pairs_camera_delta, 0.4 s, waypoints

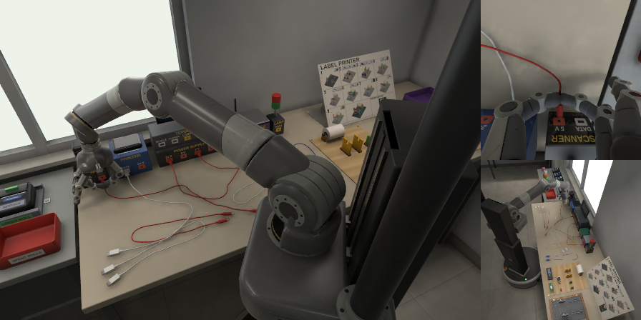R -496 98 1129, -4 80 60, -89 25 -38, 0, tips 0 -12 158, 30 95 176, 0 7 161, -30 95 176. Base. Camera 816, -2 -78 -63

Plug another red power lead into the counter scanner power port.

position x=-2 y=+8 z=+13 rotation rx=+0.0 ry=-0.9 rz=-0.4 thumb thumb_x=+0 thumb_y=+3 thumb_z=-2 index index_x=+0 index_y=+6 index_z=-3 middle middle_x=+0 middle_y=-5 middle_z=-3 ring ring_x=+0 ring_y=+6 ring_z=-3 | base forward=+0 left=+0 turn_left=+0.0
